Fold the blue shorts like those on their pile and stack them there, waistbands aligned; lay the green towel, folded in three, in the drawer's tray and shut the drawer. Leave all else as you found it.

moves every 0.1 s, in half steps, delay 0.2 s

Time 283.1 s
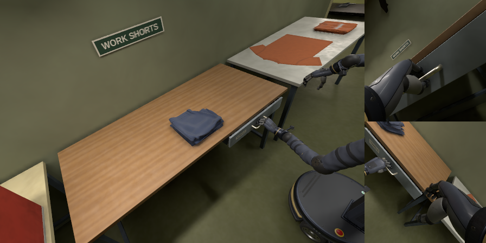C543 R694683495493600505417491556060t515509625i521585626m504585625r488585622l472587609e797648488 L614741480449555566533583456000t515455622i520448623m505452622r488449620l473446609e646704364

L487502517
L487502517
L487502517
L489502515
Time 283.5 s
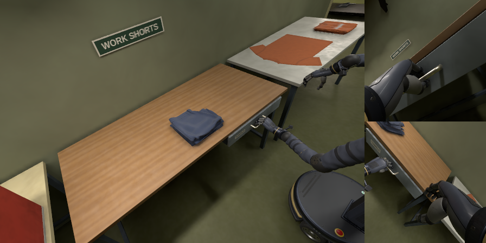C543 R694683495493600505417491556060t515509625i521585626m504585625r488585622l472587609e797648488 L612741482449555566533583456000t515455622i520448623m505452622r488449620l473446609e645703366

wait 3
L491502510
L491502511
L489502513
hold
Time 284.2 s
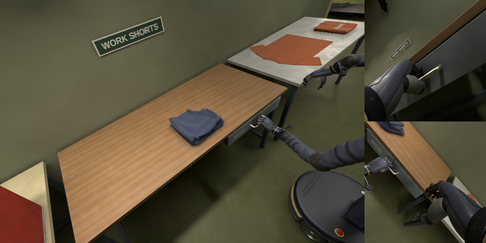C543 R694683495493600505417491556060t515509625i521585626m504585625r488585622l472587609e797648488 L612741483449555566533583456000t515455622i520448623m505452622r488449620l473446609e645702367

L487502515
L487502517
L498504502
hold
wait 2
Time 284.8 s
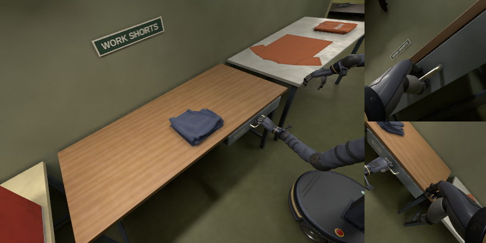C543 R694683495493600505417491556060t515509625i521585626m504585625r488585622l472587609e797648488 L612742483449555566533583456000t515455622i520448624m505451622r488449620l473446609e645702367

hold
hold
L498496504t504476487r500499501
L500494500t503489494i500503498m499495501r500493502l499494501
L502492498t501512501i501488501m499483503r499483502l497485501
